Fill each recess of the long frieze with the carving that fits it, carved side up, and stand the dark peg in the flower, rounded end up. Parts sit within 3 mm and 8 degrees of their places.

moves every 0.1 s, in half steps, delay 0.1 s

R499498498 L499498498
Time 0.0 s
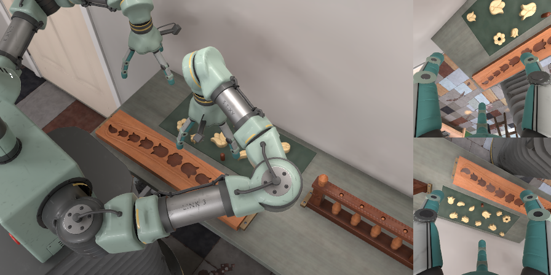C554 R490720414500600500428500569142t500418647i571541647m429541647e521680355 L446726483500600500572500431142t500582647i571459647m429459647e378672502

B500496498
B502486493
B503472486
R507500492 B504459479
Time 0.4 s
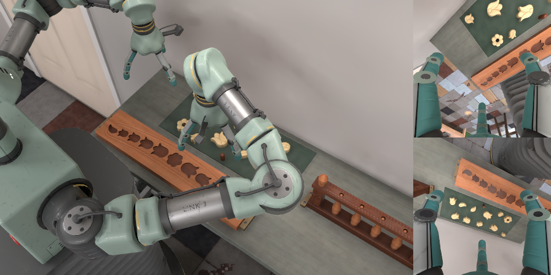C554 R492720412500600499429501570142t500418647i571541647m429541647e523680352 L449726481501600499571499430142t500582647i571459647m429459647e381672500

L509496488 B505448473
B506441470
B506438469
B506440469
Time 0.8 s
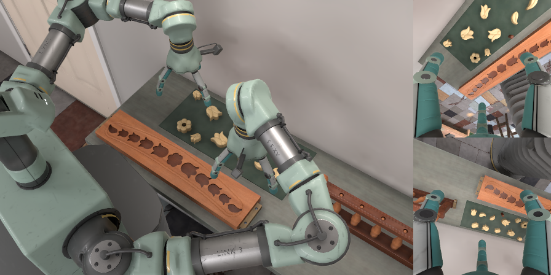C554 R517721384499600500436500576142t500418647i571541647m429541647e541680321 L481726456500600500565500424142t500582647i571459647m429459647e415672483

B505444471
B505451474
B504461480
B503474486
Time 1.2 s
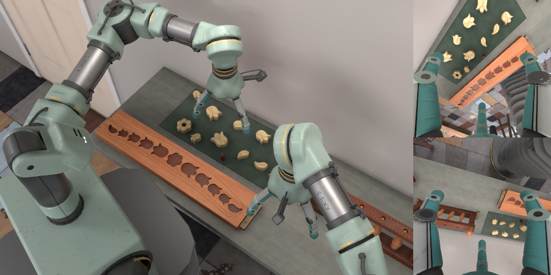C554 R534721360499600500442499581142t500418647i571541647m429541647e554680296 L504726435500600500558501419142t500582647i571459647m429459647e440672467

B501487493
hold
hold
hold
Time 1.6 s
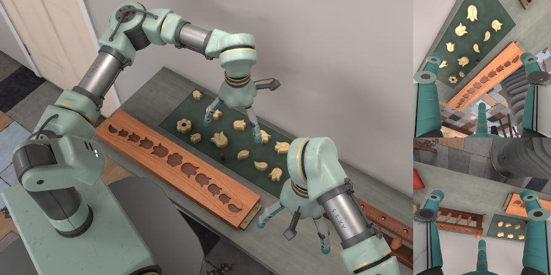C554 R536720357500600500443500582142t500418647i571541647m429541647e555680293 L506726433500600500558500418142t500582647i571459647m429459647e443672464

hold
hold
hold
hold
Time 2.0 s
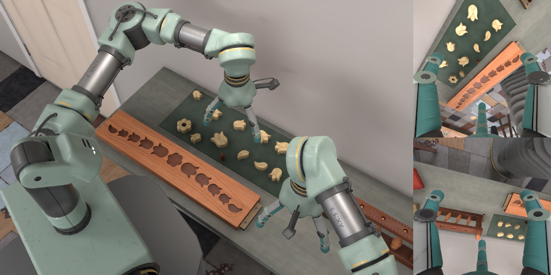C554 R536721356500600500443500582142t500418647i571541647m429541647e555680292 L507726432500600500558500418142t500582647i571459647m429459647e444672464

hold
L497502502500498500500t500497500i498501500m502501500
L495508504500492500500t500489500i490506500m510506500
L491526512500484500500t500488500i490506500m510506500
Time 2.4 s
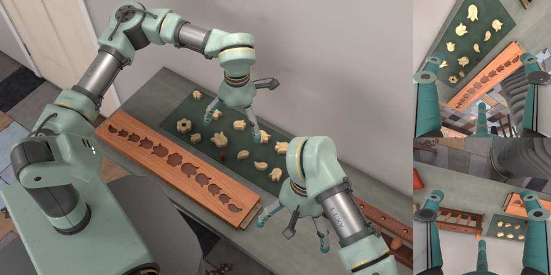C554 R536720357500600500443500582142t500418647i571541647m429541647e555680292 L507726432500600500558500419142t500580647i570460647m430460647e444672464

L486546521500474500500t500490500i490506500m510506500
L477570532500468500500t500493500i491505500m509505500
L473586540500466500500t500494500i490506500m510506500
L469596543500464500500t500495500i490505500m510505500
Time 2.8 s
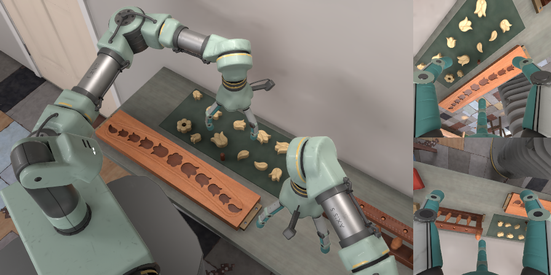C554 R536721357500600500443500582142t500418647i571541647m429541647e555680292 L504736437500600500571500429113t500566647i555468647m445468647e440679467

L469600545500464500500t500494500i490505500m510505500
L469602545502464499500t500493500i490506500m510506500
L469602545502466499500t500492500i490506500m510506500
L469596545502466499500t500492500i490506500m510506500
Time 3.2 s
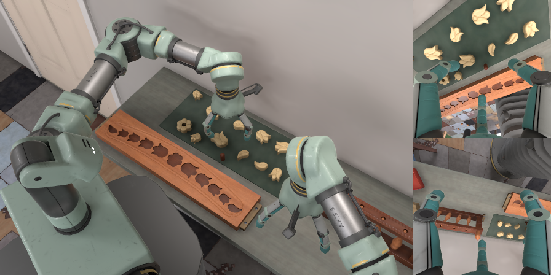C554 R536720357500600500443500582142t500418647i571541647m429541647e555680292 L499753445500600500584500445090t500558647i544475647m456475647e434690471

L469588545500464500500t500492500i490506500m510506500
L473578540500464500500t500492500i490506500m510506500
L478570534500466500500t500492500i494503500m506503500
L484552522500474500500t500489500i495503500m505503500
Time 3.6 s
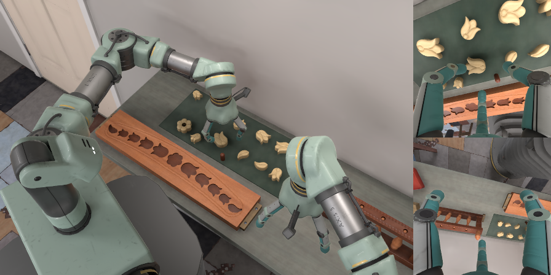C554 R536720357500600500443500582142t500418647i571541647m429541647e555680292 L495766451500600500592500461070t500550647i534480647m466480647e429698472

L490532513500482500500t500488500i496502500m504502500
L495514506t500488500
L498504501502496499500t500497499i494504498m506504498
Lt500497500i499501500m501501500
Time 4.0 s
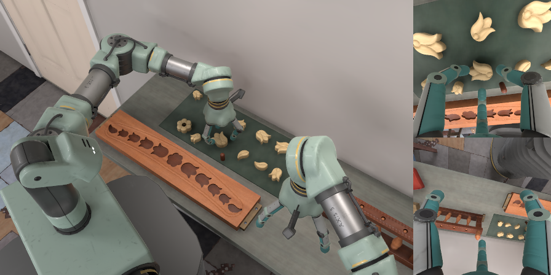C554 R536720357500600500443500582142t500418647i571541647m429541647e555680292 L494772454500600500595500470053t500536647i529483647m471483647e427702472

Lt500498500
hold
hold
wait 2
L498494497
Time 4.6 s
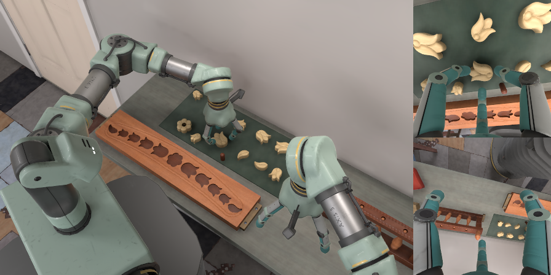C554 R536720357500600500443500582142t500418647i571541647m429541647e555680292 L494772454500600500596500471051t500534647i529484647m471484647e427702472

hold
hold
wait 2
L499506498
L500516500
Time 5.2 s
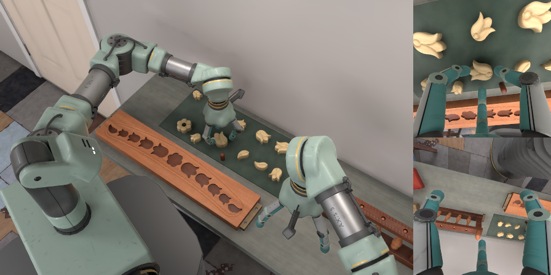C554 R536720357500600500443500582142t500418647i571541647m429541647e555680292 L494772453500600500596500470051t500534647i529484647m471484647e427702472

L500524500
L499524498
L499518498
L499512498
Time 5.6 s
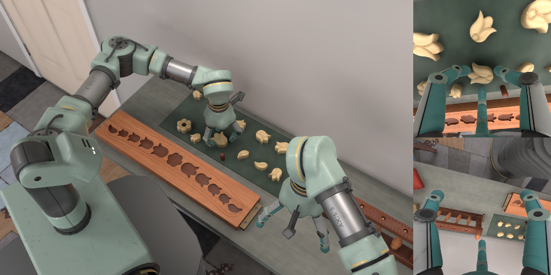C554 R536720357500600500443500582142t500418647i571541647m429541647e555680292 L494776453500600500596500470051t500534647i529484647m471484647e427705472

hold
hold
hold
Lt500495500i496502500m504502500
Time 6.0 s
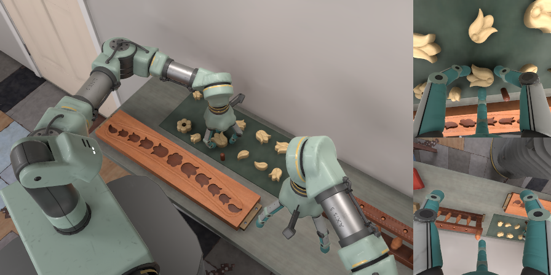C554 R536720357500600500443500582142t500418647i571541647m429541647e555680292 L494777453500600500596500470051t500534647i529484647m471484647e427705472

L499498498t500494500i495503500m505503500
hold
Lt500494500i495503500m505503500
L499498498t500494500i499500500m501500500
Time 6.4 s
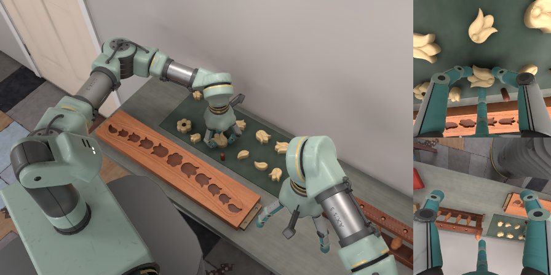C554 R536720357500600500443500582142t500418647i571541647m429541647e555680292 L494777453500600500596500470040t500527647i525486647m475486647e427705472

Lt500497499i495503498m505503498
Lt500496498i493504497m507504497
Lm507505497
hold
L493490498500498500500
L486480495500494500500
L466462491500488500500
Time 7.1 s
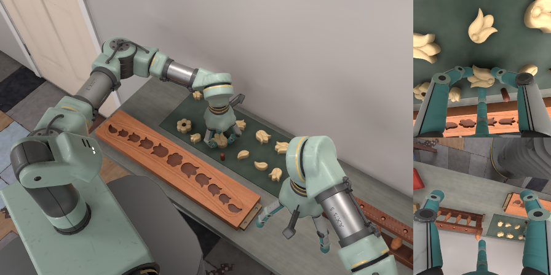C554 R536720357500600500443500582142t500418647i571541647m429541647e555680292 L494777453500600500596500471039t500527647i524486647m476486647e427705472

L442448486500484500500
L413436480500480500500
L392434476500478500500
L380446472500476500500
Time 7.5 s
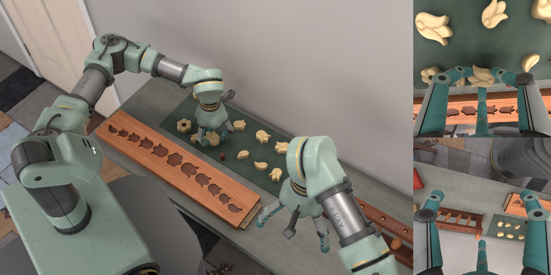C554 R536720357500600500443500582142t500418647i571541647m429541647e555680292 L484769451500600500598500480039t500527647i524486647m476486647e416700475

L374460471500476500500
L373476470498476501500
L376488470498476501500
L388498473498478501500
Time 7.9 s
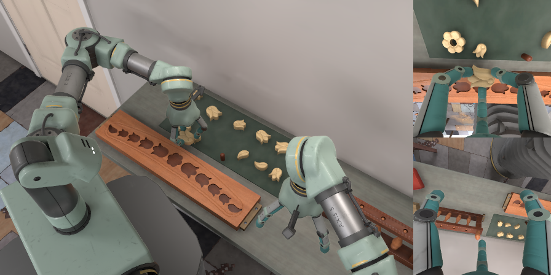C554 R536720357500600500443500582142t500418647i571541647m429541647e555680292 L464763447500600500600500493039t500527647i524486647m476486647e397698476

L405504476498478501500
L432514483500482500500
L460524490501488502500
L481530494
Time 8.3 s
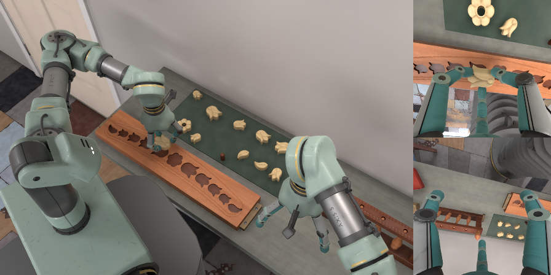C554 R536720357500600500443500582142t500418647i571541647m429541647e555680292 L449764444501600500600499505039t500527647i524486647m476486647e386699475

L492532496
L498526497
L500516497
hold
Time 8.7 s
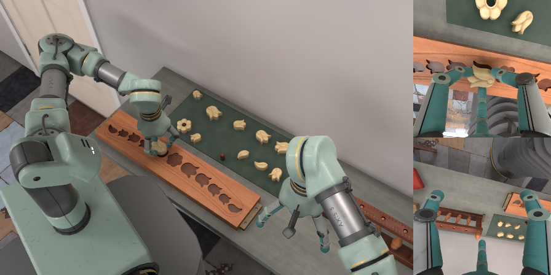C554 R536721357500600500443500582142t500418647i571541647m429541647e555680292 L447769443500600500600500507039t500527647i524486647m476486647e386701474

L499502498
L499500498
hold
hold
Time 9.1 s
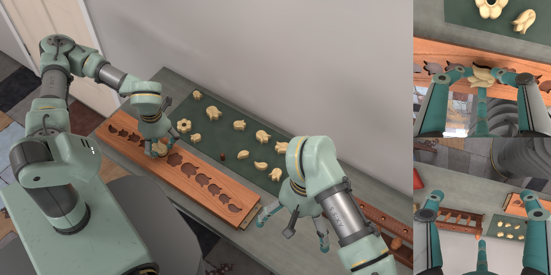C554 R536720357500600500443500582142t500418647i571541647m429541647e555680292 L447770443500600500600500507039t500527647i524486647m476486647e386702474

L500500500
L498502501
L498508501
L500512500
L499512498
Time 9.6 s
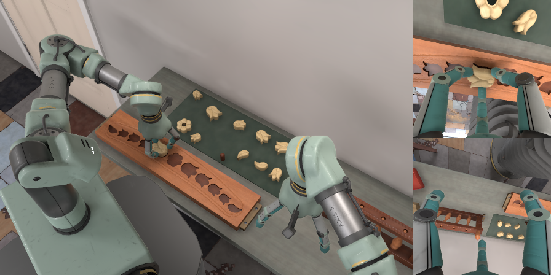C554 R536720357500600500443500582142t500418647i571541647m429541647e555680292 L447771444500600500600500507039t500527647i524486647m476486647e385702474

L499510498i495502499m505502499
L499506498t500499500i498501500m502501500
L499504498t500501500i501500500m499500500
Lt500503500i502499500m498499500
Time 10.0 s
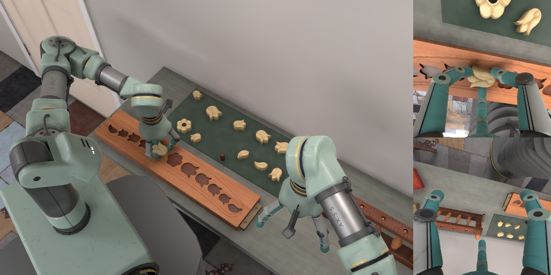C554 R536720357500600500443500582142t500418647i571541647m429541647e555680292 L447773444500600500600500507040t500528647i524486647m476486647e386703474

L499498498t500504500i503498500m497499500
L499492498t500504500i503498500m496498500
L499480498t500503500i503498500m496498500
L501460502
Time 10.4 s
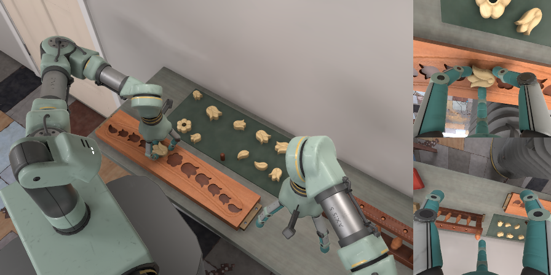C554 R536720357500600500443500582142t500418647i571541647m429541647e555680292 L447773444500600500600500507047t500532647i527485647m473484647e385703474

L505444506t500501500
L516444521500502500500
L526456538500504500500
L540478560
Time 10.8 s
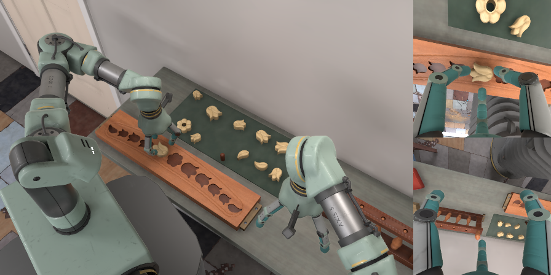C554 R536720357500600500443500582142t500418647i571541647m429541647e555680292 L448766445500600500600500506050t500533647i528484647m471483647e385700474

L548494574500504500500
L552514583500504500500
L555528584500506500500
L550538577
